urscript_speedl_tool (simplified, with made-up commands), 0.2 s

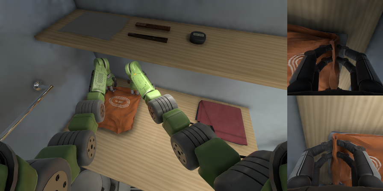R -50 712 543, 2 99 14, -19 14 -97, 3, tips 18 -10 144, 18 9 144, -18 9 144, -18 -10 144. L -235 713 579, 3 99 14, 19 -14 97, 3, tips 19 9 143, 18 -11 144, -18 -10 144, -18 9 143. Base. Head 0 54. Camera 796, 0 82 58, 100 0 0

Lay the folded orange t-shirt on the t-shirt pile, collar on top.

right: speedl(in_tool([0.001, -0.007, 0.008, 0.00, 0.01, 0.04]), a=5)
right: rq_move(255)
right: set_thumb([0.000, 0.000, 0.000])
right: set_index([0.000, 0.000, 0.000])
right: set_middle([0.000, 0.000, 0.000])
right: set_ring([0.000, 0.000, 0.000])
left: speedl(in_tool([0.002, 0.009, 0.007, 0.00, -0.01, 0.02]), a=5)
left: rq_move(255)
left: set_thumb([0.000, 0.000, 0.000])
left: set_index([0.000, 0.000, 0.000])
left: set_middle([0.000, 0.000, 0.000])
left: set_ring([0.000, 0.000, 0.000])
set_base([0.000, 0.000, 0.00])
set_head([0.00, 0.00])
